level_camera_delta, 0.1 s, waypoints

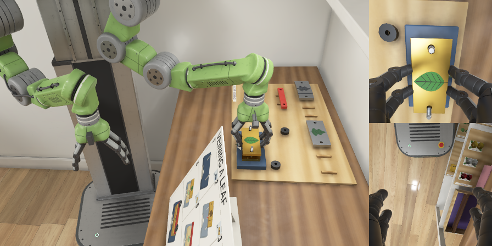R -293 664 710, 0 100 0, 99 0 12, 126, tips 18 -74 147, 18 74 147, -18 74 147, -18 -74 147. L 166 696 803, 0 100 0, -99 0 10, 50, tips 18 32 146, 18 -33 146, -18 -33 146, -18 32 146. Base. Camera 755, -4 61 79, 100 7 0

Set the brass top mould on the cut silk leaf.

R499500500500500500500 L500504500500502500486t500478493i500534488m500534488r500468489 B500500500
